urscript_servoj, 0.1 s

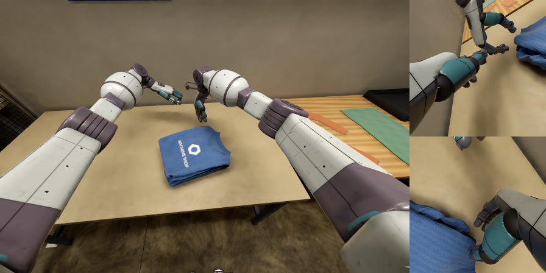R joints 91 14 -70 53 67 -92 18, 825 -53 115, -60 -18 -78, 74 24 -63, 44, tips 21 26 153, 30 90 155, 6 90 155. L joints 89 16 -47 31 89 -78 -76, 945 151 143, 3 -9 -100, -19 98 -9, 0, tips 83 -118 98, 33 -100 130, 7 -105 138. Torso joints 505. Base. Head -5 48. Camera 178 -7 672, 67 -6 -74, -9 -100 0
servoj([1.5803, 0.2383, -1.2180, 0.9200, 1.1707, -1.6092, 0.3211]) # right
rq_move(161) # right
set_thumb([0.021, 0.026, 0.153]) # right
set_index([0.030, 0.090, 0.155]) # right
set_middle([0.006, 0.090, 0.155]) # right
servoj([1.5576, 0.2776, -0.8195, 0.5419, 1.5582, -1.3554, -1.3270]) # left
rq_move(255) # left
set_thumb([0.083, -0.118, 0.098]) # left
set_index([0.033, -0.100, 0.130]) # left
set_middle([0.007, -0.105, 0.138]) # left
set_torso([0.505])
set_base([0.000, 0.000, 0.0000])
set_head([-0.0868, 0.8372])

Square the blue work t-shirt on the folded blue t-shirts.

servoj([1.5617, 0.2426, -1.2220, 0.9418, 1.1607, -1.6075, 0.3447]) # right
set_thumb([0.022, 0.026, 0.153]) # right
servoj([1.5579, 0.2772, -0.8193, 0.5404, 1.5584, -1.3556, -1.3280]) # left
set_thumb([0.084, -0.117, 0.099]) # left
set_base([0.000, 0.000, 0.0001])
